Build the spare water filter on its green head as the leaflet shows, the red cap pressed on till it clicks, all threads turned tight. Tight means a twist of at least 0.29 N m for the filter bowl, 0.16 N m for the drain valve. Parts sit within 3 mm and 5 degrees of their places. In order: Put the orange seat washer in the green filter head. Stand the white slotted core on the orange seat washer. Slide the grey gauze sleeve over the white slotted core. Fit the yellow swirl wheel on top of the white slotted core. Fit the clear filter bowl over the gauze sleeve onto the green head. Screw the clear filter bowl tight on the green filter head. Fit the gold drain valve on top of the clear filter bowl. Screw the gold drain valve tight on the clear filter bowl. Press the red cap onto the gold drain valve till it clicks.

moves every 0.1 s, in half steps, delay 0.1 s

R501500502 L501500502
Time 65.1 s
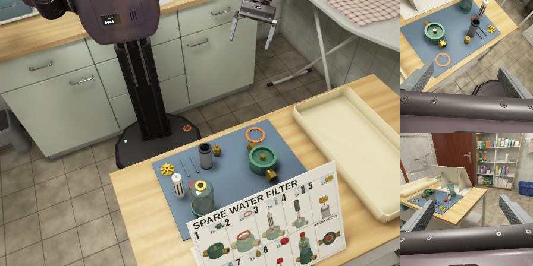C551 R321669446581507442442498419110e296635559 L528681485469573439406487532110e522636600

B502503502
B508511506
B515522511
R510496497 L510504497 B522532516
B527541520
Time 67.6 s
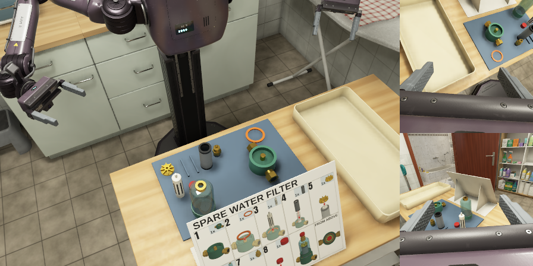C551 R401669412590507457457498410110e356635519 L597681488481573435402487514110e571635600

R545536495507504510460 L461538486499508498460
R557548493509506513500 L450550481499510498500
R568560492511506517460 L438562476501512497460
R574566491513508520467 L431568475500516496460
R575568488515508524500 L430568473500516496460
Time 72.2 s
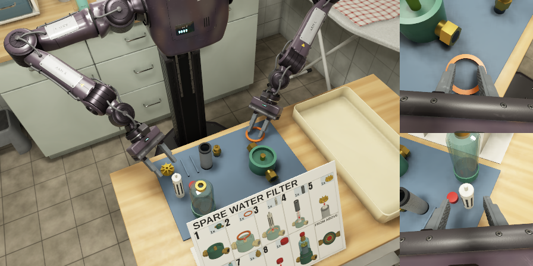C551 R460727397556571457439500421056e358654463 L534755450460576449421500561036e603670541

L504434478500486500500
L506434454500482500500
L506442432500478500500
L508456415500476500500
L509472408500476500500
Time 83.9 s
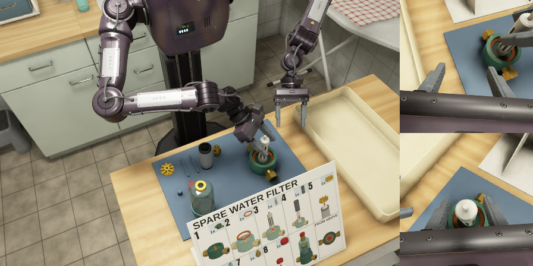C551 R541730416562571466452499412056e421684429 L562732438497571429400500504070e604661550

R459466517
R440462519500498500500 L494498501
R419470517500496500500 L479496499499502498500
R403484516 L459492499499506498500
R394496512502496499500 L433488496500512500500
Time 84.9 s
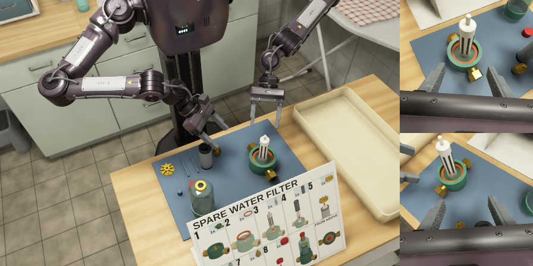C551 R500724422564571471459500409072e379673441 L536728436486571430402500519070e603667535

R399526500500494500500 L387490490500524500500
R401528499500494500500 L388492488500522500500
R401530499500494500500 L391496484500520500500
R402534498500494500500 L401500481500518500500
R404536497500494500500 L423508481500514500500
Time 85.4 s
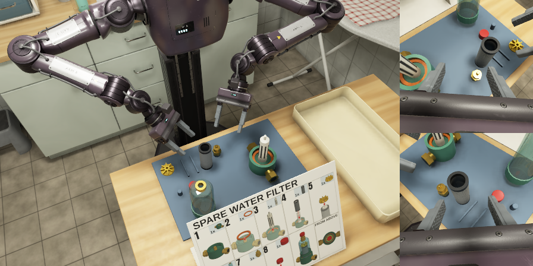C551 R473731422566571474464500407072e359656462 L505726432472571435408500540070e595675510

R408538496 L448514482500510500500
R417542496500496500500 L473514487500506500500
R430542495 L490510494
R454538494498496501500 L499504498
R477534494
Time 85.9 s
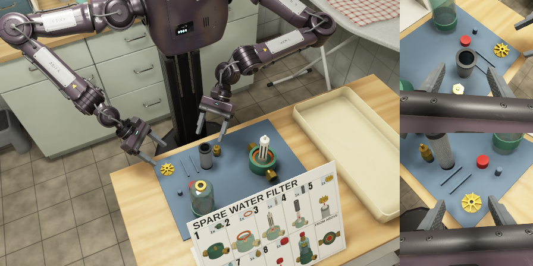C551 R449742420567570477468500405072e355644471 L492729427467571438412501547070e587679499

R494524496
R504512500
R507504501
hold
R501498502
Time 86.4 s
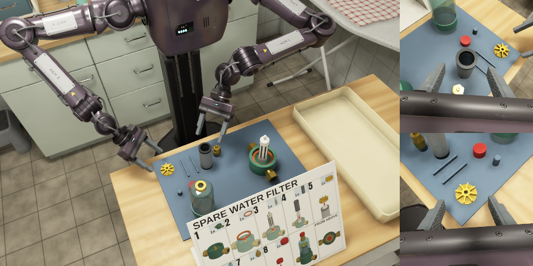C551 R446748419567571478469499405072e356647469 L492729427467571438412500547070e587680499

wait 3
R504498503 L502498504
L505498504
R504498503
hold
hold
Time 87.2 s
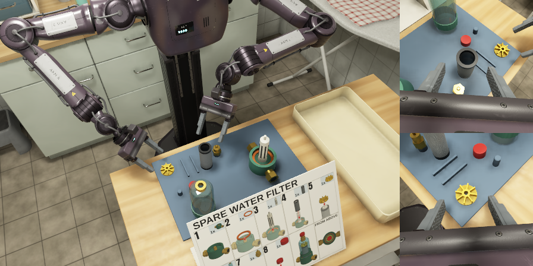C551 R447748419567571478469499405072e356647469 L493729427467571438412500547070e588679500

hold
L495508494
L490520485
L485534474
L482542464
L482538464499502503500
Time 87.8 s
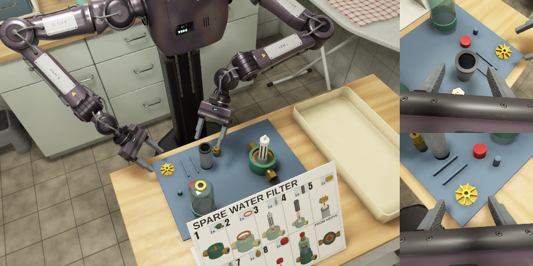C551 R447748419567571478469499405072e356647469 L490734424467571438412500547070e585682498

L485532474
L489522483
L495512489
L498506496
hold
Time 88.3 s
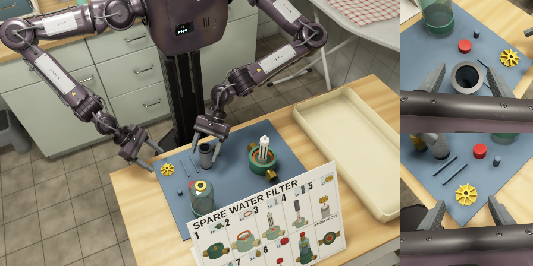C551 R447748419567571478469499405072e356647469 L486742416466571438412500548070e580685494

hold
L502498504500500500468
hold
hold
hold
L501498502
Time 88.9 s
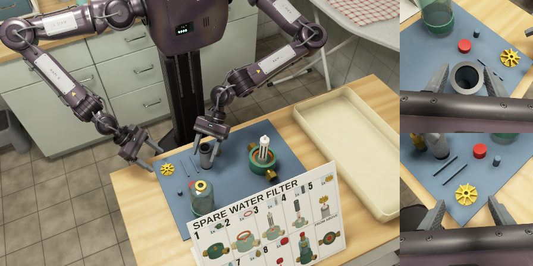C551 R447748419567571478469499405072e356647469 L486742416466571438412500548051e580685494

hold
L501496502
L503482501
L508464503500498500500
L526444502500496500500e514472497
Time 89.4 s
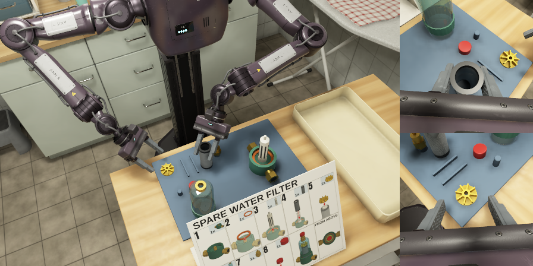C551 R447748419567571478469499405072e356647469 L487740416466571438412500548043e580684494

L543428500500494500500
L560418498500492500500
L569418498500492500500
L575420497500492500500
L580424497499492498500
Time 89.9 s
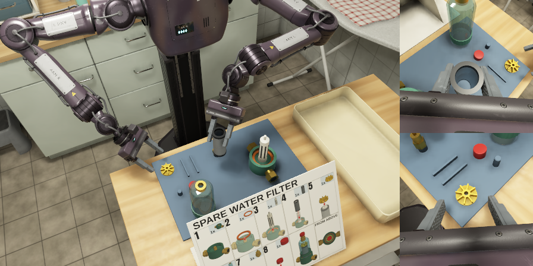C551 R447748419567571478469499405072e356647469 L501720415470570436409499542043e587675497

L582426498499492498500
L584430497500492500500
L586434496500492500500
L586440496500492500500
L578456498500492500500
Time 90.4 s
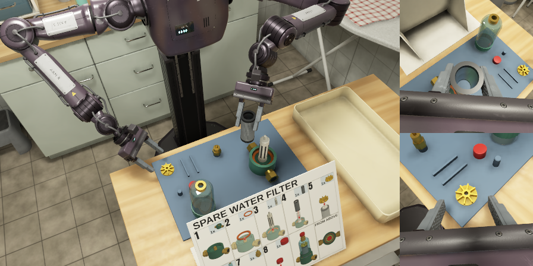C551 R447748419567571478469499405072e356647469 L524701414475570433406500535043e597664506

L563476499
L540502500500498500500
L521522501500498500500
L507534501
L502536504
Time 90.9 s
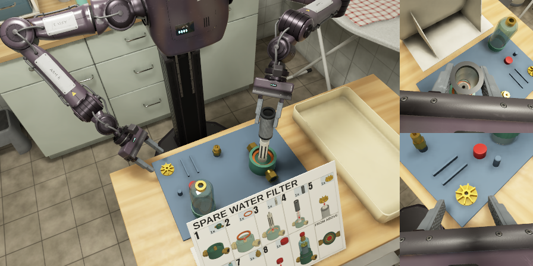C551 R447748419567571478469499405072e356647469 L536700413478571433405500532043e600662514

L499530503
L499520503
L502508504
L502502504
hold
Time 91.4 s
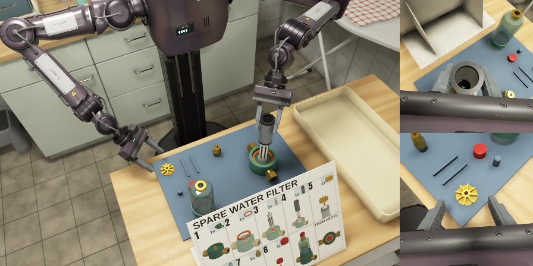C551 R447748419567571478469499405072e356647469 L536706413478571433405500531043e600665516

hold
hold
R512510501 L499510503
R525522496 L499526503
R534532492 L502546504
R536534491503500501500 L504560503e498518510
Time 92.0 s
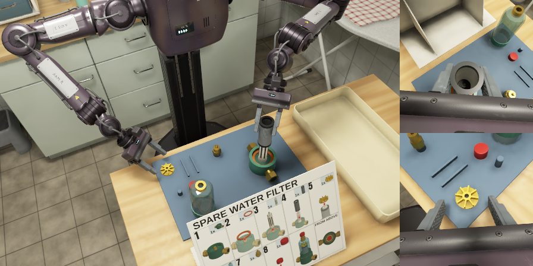C551 R450751418567571478469499405072e356651467 L535710413478571433405500532043e600666516

R528528493 L502572504
R519518497500500500468 L500574504
R509508500 L500564504
L500548504
L501530502
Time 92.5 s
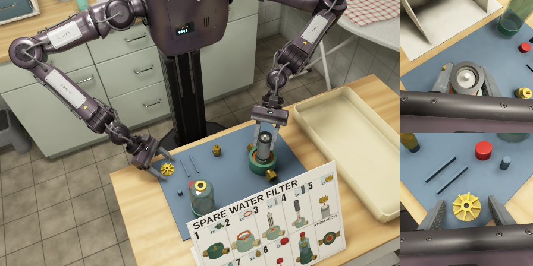C551 R456757416567571479469500405069e359659462 L536728413478571433405500531043e599673519

L501518502500500500527
hold
hold
R502498504498500501493 L499498503
R502498504500500500504
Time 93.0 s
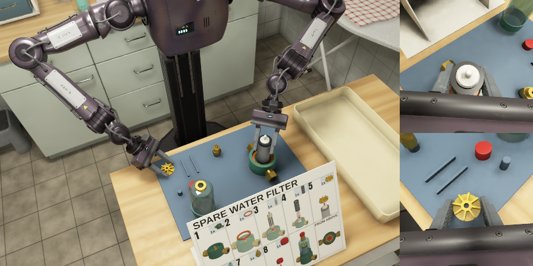C551 R456757416567571478469500405046e359659462 L536732413478571433405500531049e599675519

R499498503500500500500
hold
hold
R502496504
R504484503500502500500
R507470501 L502496504
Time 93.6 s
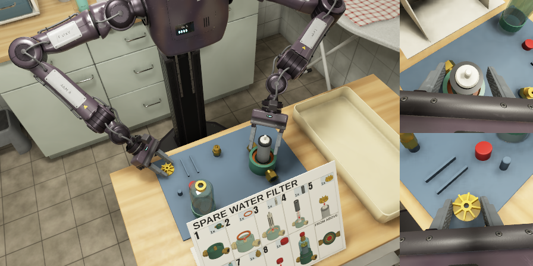C551 R456757416567571478469500405046e359659462 L536732413478571433405500531070e599675519

R526452502500506500500 L504488512
R548440502500510500500 L508480520500500500496
R569436503500512500500 L516470535
R582436503500514500500 L525464548
R589438504498516501500 L539468559
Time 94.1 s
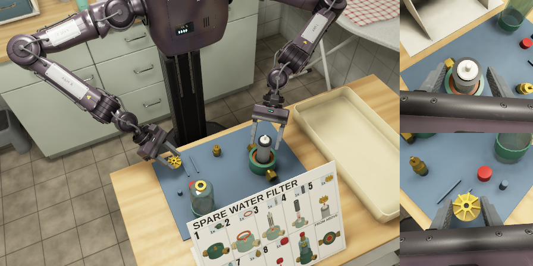C551 R466744416566571474463500407046e359658462 L537728417478571433405500531070e600672523

R592442504498518501500e540546446 L553478563
R592444504500518500500e558546434 L558492560
R591446503500518500500 L556502552
R593450502500518500500 L547506539
R593452502500518500500 L534506527
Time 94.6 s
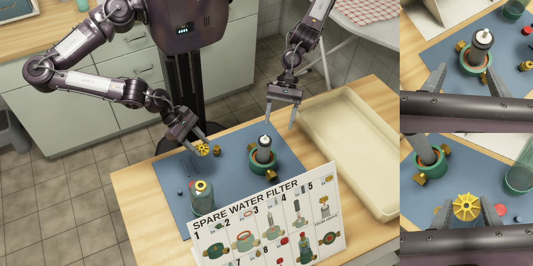C551 R490728416560571463448500415046e372670447 L551724433478571433405500531066e604663544

R593452502500520500500 L520504517
R594454503500518500500 L512502510
R597458504500518500500 L505500506
R598462506500518500500e653494457
R594468508500516500500e643460467
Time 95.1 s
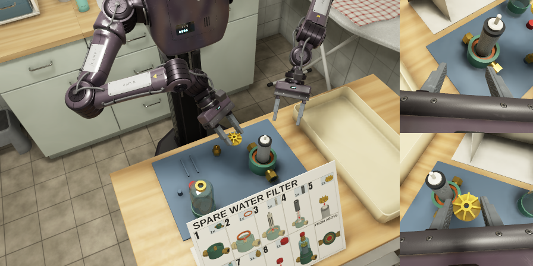C551 R517716416553571453434500425046e408679428 L557725437478571433405500531066e604660551

R585476508500512500500e621436478
R565488505500510500500e588442488
R542502503500506500500e555464497
R520508503e525484501
R504510503501502497500e508496503
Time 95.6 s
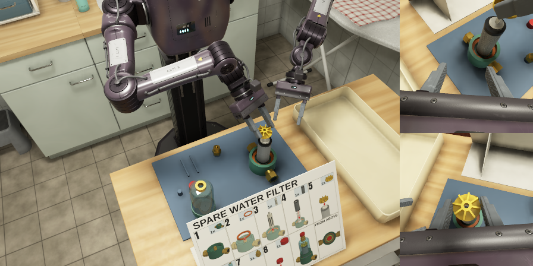C551 R538712417547571448426499433046e436666423 L557725437478571433405500531066e604660551

Re497502499
R496502502500500500500
hold
hold
hold
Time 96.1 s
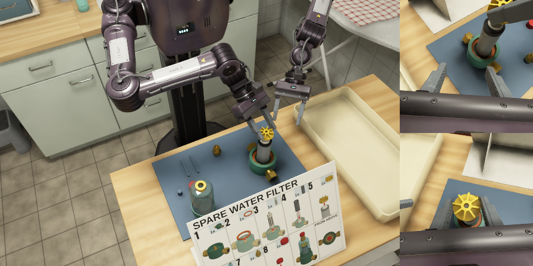C551 R539714417547571447426500433046e437666423 L557725437478571433405500531066e604660551

hold
L494498501
R494498501 L493498499
hold
L496498502
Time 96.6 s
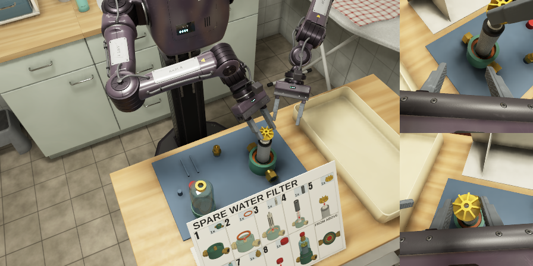C551 R538714417547571447426500433046e437666423 L556725437478571433405500531066e604660550

hold
hold
R496504502
R496512502
R496518502
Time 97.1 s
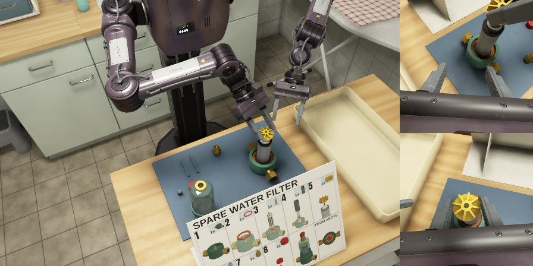C551 R538715417547571447426500433046e437666423 L556725437478571433405500531066e604660550

R496520502
R496518502
R496514502500500500526
hold
R498500501
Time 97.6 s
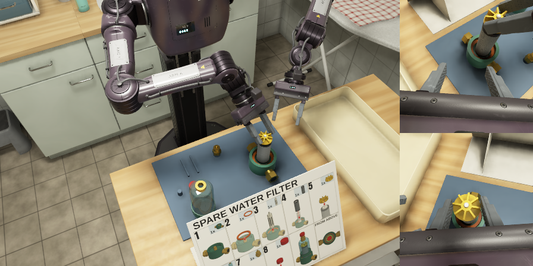C551 R538719417547571447426500433046e436668423 L556725437478571433405500531066e604660550

hold
hold
hold
R496496505
R491488509
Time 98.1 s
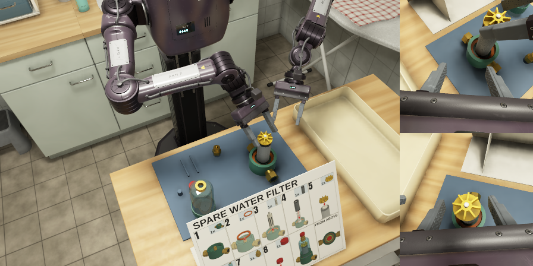C551 R538720417547571448426500433072e436669424 L556725437478571433405500531066e604660550

R485480514500500500524 L496500502
R479478511501498502500 L487504502497496499500
R474480502502494504500 L478512505497488499500
R466480486505488509500e466464491 L465520507497480499500
R454480472506482515500e452450489 L456524507497474499500
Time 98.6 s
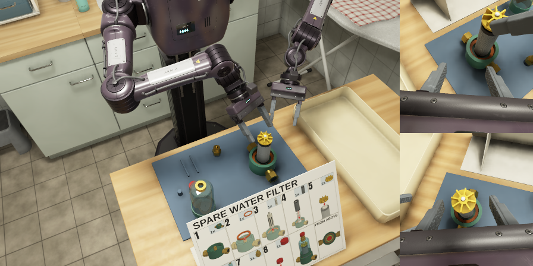C551 R534715419547573450428499431083e433667423 L553727437482570431403500525066e603661550

R446480460508478520500e444452491 L452528507497470499500
R443484455510476524500e447452493 L452530507496468500500
R445486454510476524500e456458498 L453530509496466500500
R447486458511474521500 L457530509496464500500
R451488462511476521500e474458502 L459528508495468498500e481554442
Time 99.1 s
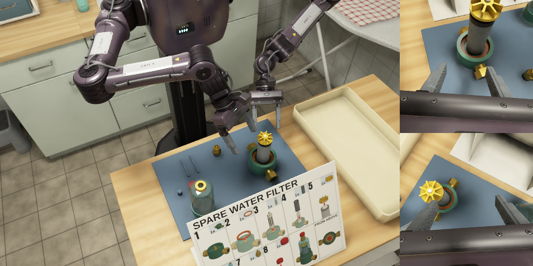C551 R520711407540585466446492416096e420654421 L541735439503567426400500496066e602672541

R455492465508478520500e487452502 L461528507496470500500e484536421
R457490464508478520500e495454503 L462526506496472500500e479512385
R453492461508478520500e500450504 L461530507497472499500e464492352
R451492458509476522500e508444507 L467532506497474499500e453484356
R448494455509476522500e520444508 L474528502497478499500
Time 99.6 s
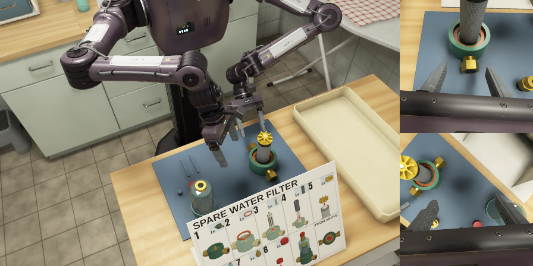C551 R507709396528594482467492406096e415642422 L531743440523565428405500469066e595678514

R448494455510474524500e530444510 L483522502497486499500
R446494456510474524500e541446510 L494514501
R447496453509476522500e548452511 L500508500500498500500
R446504451507476523500e555466510
R453510457506478520500e556486505 L499500503
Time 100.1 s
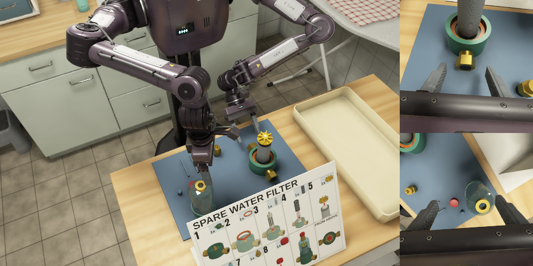C551 R493708383510599496492497400096e422627425 L528748439530564429408500461066e588678498

R464516469506484515500e547504500
R477520482505490509500e536510500
R490518494
R496512502499498503500
hold
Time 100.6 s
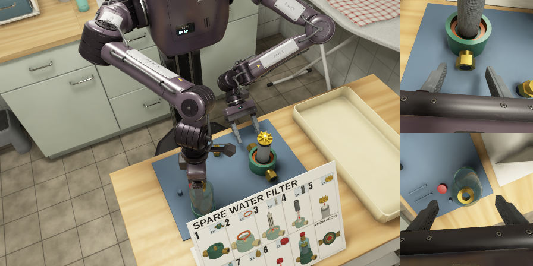C551 R486713376501600501503501400096e431626426 L528748439530564429408500461066e588678499

hold
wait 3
R500500504
hold
L500500504
hold
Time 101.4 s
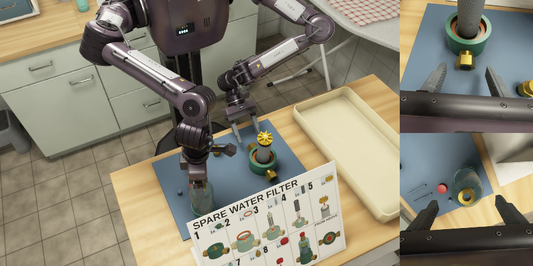C551 R486713376500600500503500400096e432626426 L528748439530564429408500461066e588678499

hold
R499514503 L497498504
R499534503
R498560501
R498576501
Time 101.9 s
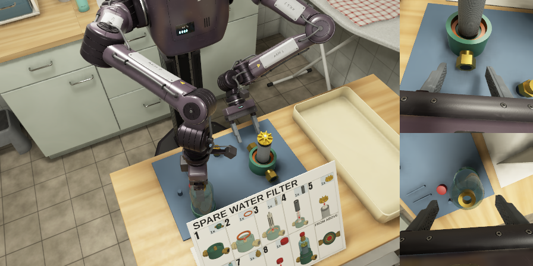C551 R486717376500600500503500400096e432628425 L528748439530564429408500461066e588678499

R497574504
R497560504
R499542503
R499526503
R499512503
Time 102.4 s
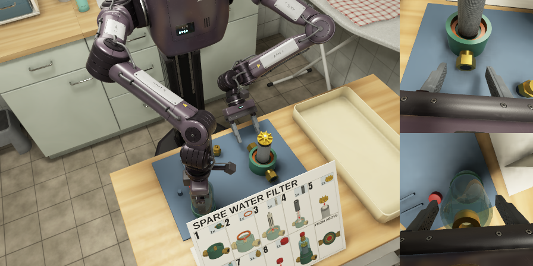C551 R486734376500600500503500400096e433637423 L528748439530564429408500461066e588678499

hold
hold
R499498503499500498468
hold
R497498504500500500500
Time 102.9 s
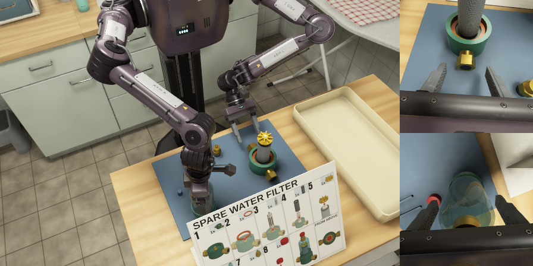C551 R486736376500600500503500400096e433638422 L528748439530564429408500461066e588678499

hold
R499498503
hold
R499496503
R500482504500498500493
R505462506500494500504
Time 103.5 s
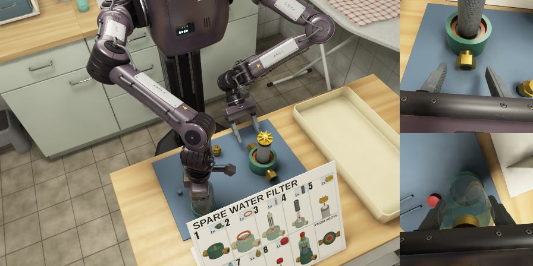C551 R486736376500600500503500400070e433638422 L528748439530564429408500461066e588678499

R518440518500486500500
R535426534500476500500
R550418544500468500500
R558420551500464500500
R559426553500462500500
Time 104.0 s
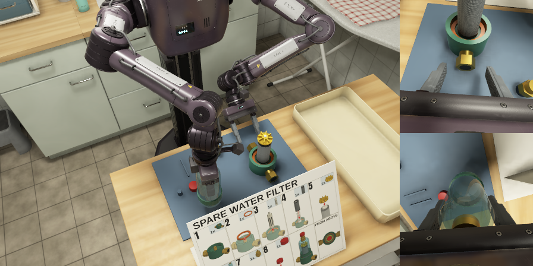C551 R493720382500600500521500402070e435629425 L528748439530564429408500461066e588678499

R558430551500462500500
R559434553500462500500
R560438552500462500500
R561442554500462500500
R562442556500462500500e557458545
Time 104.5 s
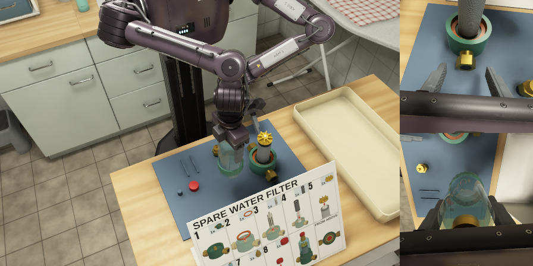C551 R510702396500600500554500416070e445617432 L528748439530564429408500461066e588678499

R566444558500462500500e560460552
R569448559500462500500e561474549
R569462559502466499500e561488545
R564476555502470499500e558498542
R548498545500478500500
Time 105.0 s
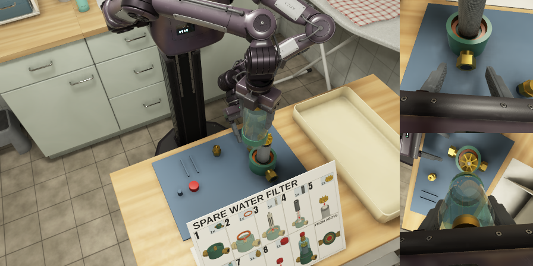C551 R529688411500600500580500440070e460608444 L528748439530564429408500461066e588678499

R532522531499484498500
R512554514499490498500
R500578504500494500500
R496594502e508556467
R496598502
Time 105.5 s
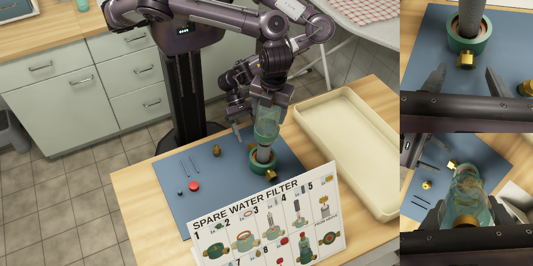C551 R537698418499600500588501453070e467613446 L528748439530564429408500461066e588678499

R496586502
R496564502
R497540504
R495520503
R495508503
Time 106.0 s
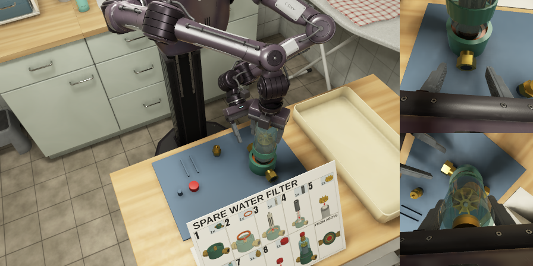C551 R538719418499600500588501453070e468625440 L528748439530564429408500461066e588678499

hold
hold
R498496501
L498500501
R496502500 L503508492
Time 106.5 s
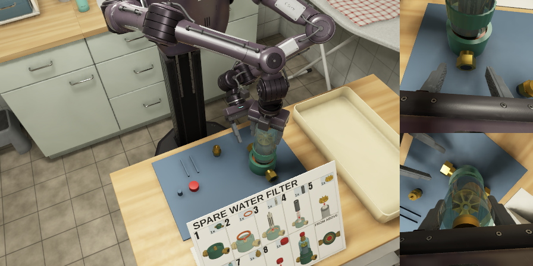C551 R538720418500600500588500453070e468625440 L528748439530564429408500461066e588678499

R495508498 L506518481
R495510498 L510528470
R497506499500508500500 L513530469
R496502502500544500500 L510524477
R496500502499584498500 L503514485
